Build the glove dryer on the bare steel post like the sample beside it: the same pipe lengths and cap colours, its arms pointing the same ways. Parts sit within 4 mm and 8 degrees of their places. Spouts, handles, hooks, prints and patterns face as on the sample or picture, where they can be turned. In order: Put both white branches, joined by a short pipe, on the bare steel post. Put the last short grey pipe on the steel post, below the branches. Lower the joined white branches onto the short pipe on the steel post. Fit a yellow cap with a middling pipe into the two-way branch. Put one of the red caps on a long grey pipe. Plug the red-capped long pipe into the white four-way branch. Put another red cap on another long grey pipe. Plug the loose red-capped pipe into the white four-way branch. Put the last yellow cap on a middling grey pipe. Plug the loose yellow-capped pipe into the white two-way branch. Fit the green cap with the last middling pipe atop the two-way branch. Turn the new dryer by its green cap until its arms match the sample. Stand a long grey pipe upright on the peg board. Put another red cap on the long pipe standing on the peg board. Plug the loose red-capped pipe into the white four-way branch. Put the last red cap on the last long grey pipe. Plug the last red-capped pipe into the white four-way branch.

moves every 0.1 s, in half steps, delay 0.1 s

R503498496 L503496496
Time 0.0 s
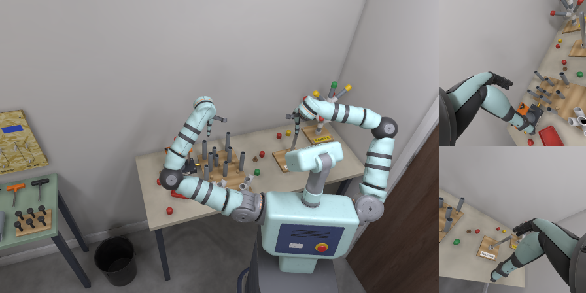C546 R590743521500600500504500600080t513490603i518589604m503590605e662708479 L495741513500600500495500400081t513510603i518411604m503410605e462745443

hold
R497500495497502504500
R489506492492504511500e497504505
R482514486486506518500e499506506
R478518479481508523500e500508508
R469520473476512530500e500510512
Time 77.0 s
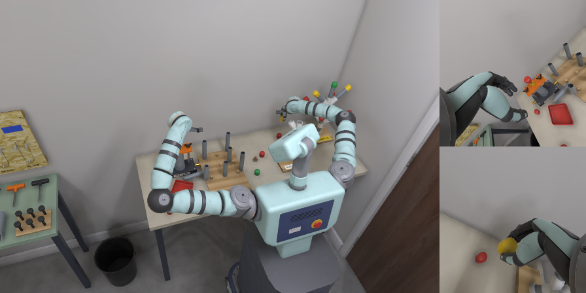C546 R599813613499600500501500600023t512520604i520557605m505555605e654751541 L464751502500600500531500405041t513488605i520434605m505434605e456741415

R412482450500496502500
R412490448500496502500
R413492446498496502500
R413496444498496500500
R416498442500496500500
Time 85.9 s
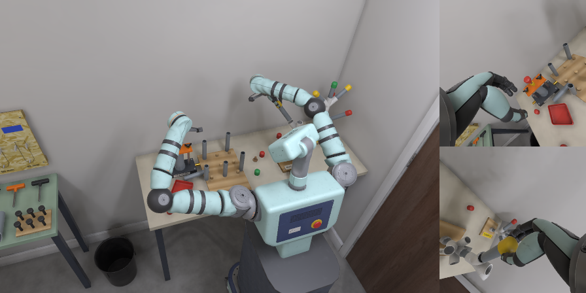C546 R582763581562573471528514595022t511521604i521557606m505554605e610726528 L464751502500600500531500405041t513488605i520434605m505434605e456740415

hold
R505500497
R507502495502498502500
R507502495
R509502496502498500500
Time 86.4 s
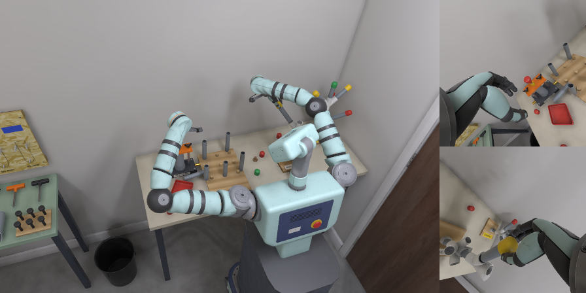C546 R583764581562573472527514595022t511521604i521557606m505554605e611725528 L464751502500600500531500405041t513488605i520434605m505434605e456740415

R509504494
R511506494
R511508494
R511508494
R509502496
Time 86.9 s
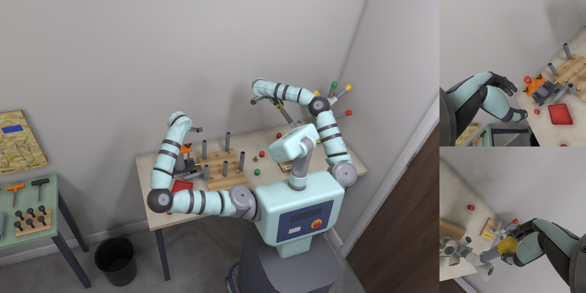C546 R585766580562573473526513596022t511521604i521557606m505554605e614724529 L464751502500600500531500405041t513488605i520434605m505434605e456740415

Rt502516496i498489497
Rt503518495i498488497m500494497
Rt503520494i498487496m500493497
R507502497t503525492i497485495m500491496
R509504496t505533486i497480493m499486494
R513506494502500502500t505535485
R518510491i496480493
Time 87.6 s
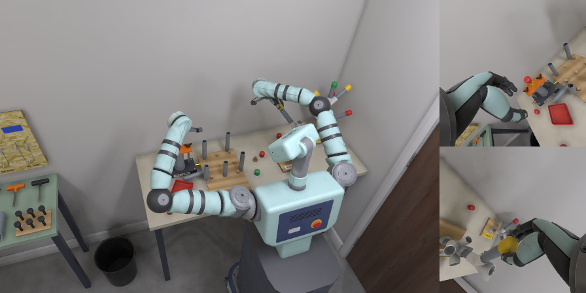C546 R585766580562573473526513596021t511521604i521556605m505554604e615724529 L464751502500600500531500405041t513488605i520434605m505434605e456740415

R522514490500500502500i495479492m501486493
R524516491
R524520491t509531487m501489495
R524518493t507522490i496484494m499494498
R513510494t500486506i501509504m500506505
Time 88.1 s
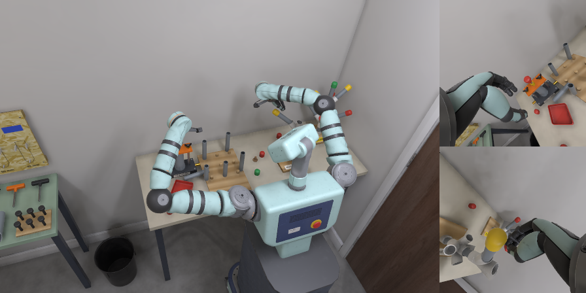C546 R589770578562574474526512596000t512541598i519543601m506545600e621722530 L464751502500600500531500405041t513488605i520434605m505434605e456740415

R505502495
Rt501487505
Rm500503501
R504498499
R504498499
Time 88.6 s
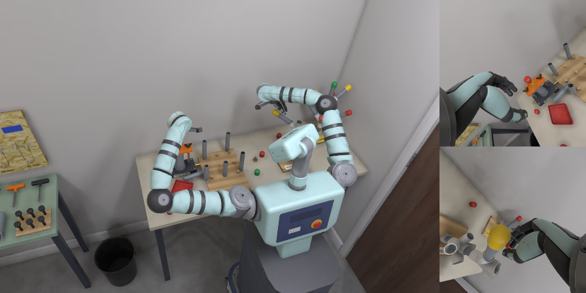C546 R590771577562574473526513596011t513528604i520552605m506551605e622722530 L464751501500600500531500405041t513488605i520434605m505434605e456740415

hold
hold
hold
hold
Rt500499500
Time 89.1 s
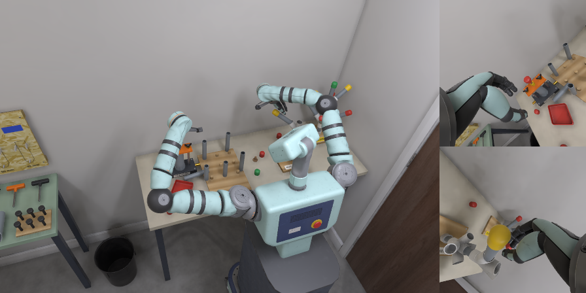C546 R590771577561574473526513596012t513527604i520552605m506552605e622722530 L464751502500600500531500405041t513488605i520434605m505434605e456740415

Rt500493500i500506500m500506500
Rt500488500i500512500m500512500
Rt500484500i500516500m500516500
hold
hold
hold
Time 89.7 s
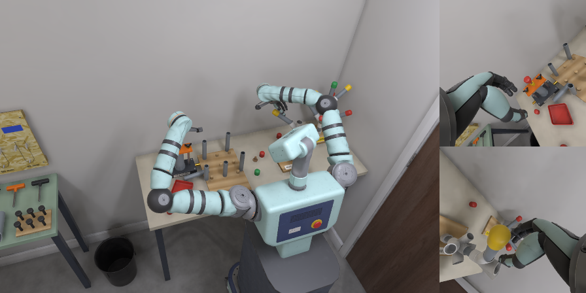C546 R590771577561574473526513596040t513513604i520566606m506566605e622722530 L464751502500600500531500405041t513488605i520434605m505434605e456740415

hold
hold
R498494498500498498500
R491486496497496493500
R485482495496494489500
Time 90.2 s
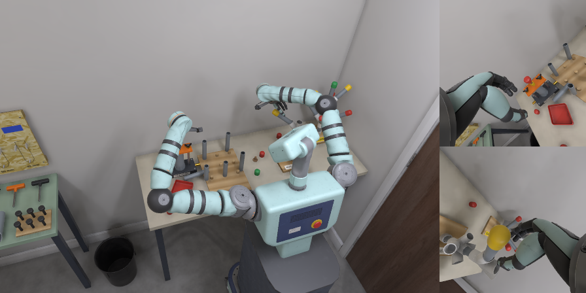C546 R590771577563573474525513596046t513510604i520568605m506569605e622722530 L464751502500600500531500405041t513488605i520434605m505434605e456740415

R481482494496490487500
R480484496496488487500
R482488496494490487500
R487492495495490485500
R489496496495490485500
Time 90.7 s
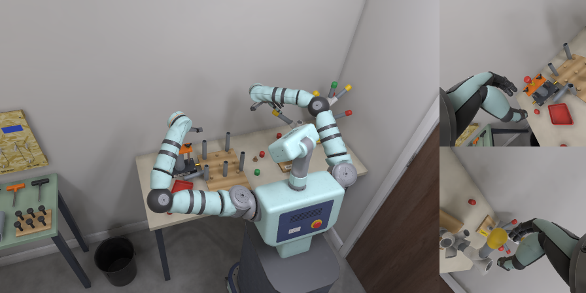C546 R584767577574563477518514597046t513510604i520568605m506569605e613723528 L464751502500600500531500405041t513488605i520434605m505434605e456740415

R489498496495490485500
R489502496495490485500
R491506496496490487500
R489510496498492491500e474512497
R487516495499494496500e476512495
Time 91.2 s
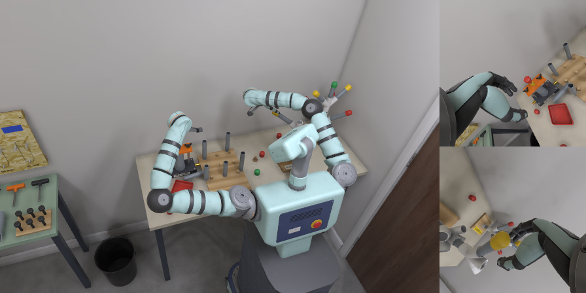C546 R581768576583552481511517598046t513510604i520568605m506569605e607726527 L464751502500600500531500405041t513488605i520434605m505434605e456740415

R487518495500498498500
R491516496
hold
hold
hold
